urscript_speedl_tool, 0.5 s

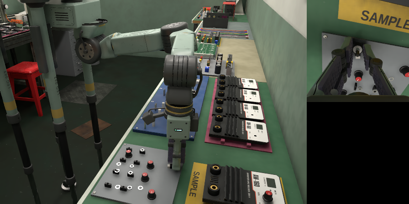R 59 433 522, 0 100 0, -9 0 -100, 18. Base. Camera 1264, 0 45 89, 100 0 0

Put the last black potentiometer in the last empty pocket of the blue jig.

speedl(in_tool([0.010, -0.059, -0.111, 0.00, 0.00, 0.00]), a=5)
rq_move(227)
set_base([0.000, 0.000, 0.000])
